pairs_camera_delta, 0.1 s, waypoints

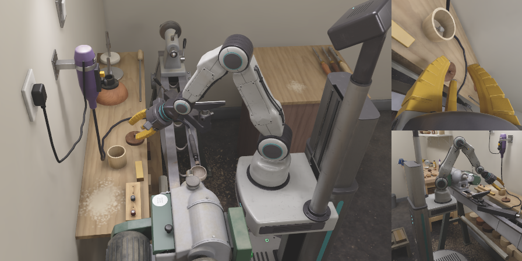R -213 -6 1548, -72 36 59, -63 -69 -35, 44. Camera 1123, 2 -75 -66

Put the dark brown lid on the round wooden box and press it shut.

position x=+20 y=-9 z=+28 rotation rx=+0.1 ry=+0.5 rz=+0.4 grip=-1
